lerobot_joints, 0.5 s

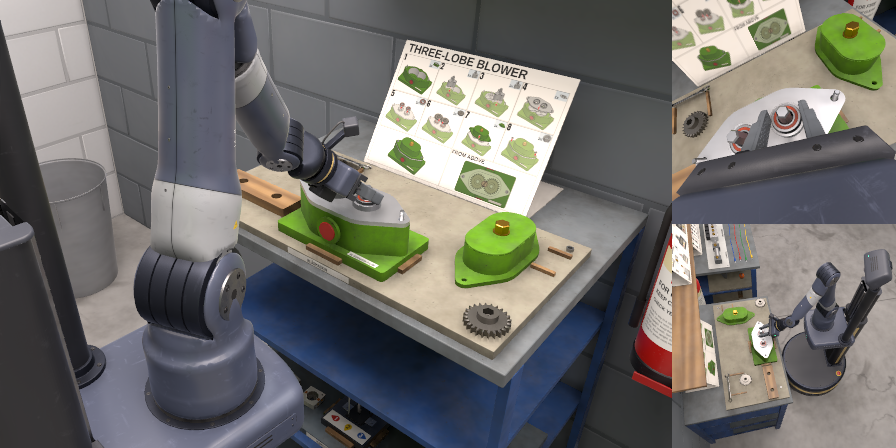R joints -26 19 122 -105 27 -51, 482 97 133, 77 -11 -63, -13 -99 1, 42. Torso joints 526. Base. Camera -256 -579 685, 59 61 -53, 72 -70 0
{"j1.pos": -25.7, "j2.pos": 19.1, "j3.pos": 122.4, "j4.pos": -105.3, "j5.pos": 26.7, "j6.pos": -50.9, "grip.pos": 38, "t1.pos": 526.0, "forward.pos": 0.0, "left.pos": 0.0, "turn_left.pos": 0.0}

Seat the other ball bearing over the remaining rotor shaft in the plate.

{"j1.pos": -25.7, "j2.pos": 17.6, "j3.pos": 121.9, "j4.pos": -101.3, "j5.pos": 26.2, "j6.pos": -55.4, "grip.pos": 46, "t1.pos": 526.0, "forward.pos": 0.0, "left.pos": 0.0, "turn_left.pos": 0.0}
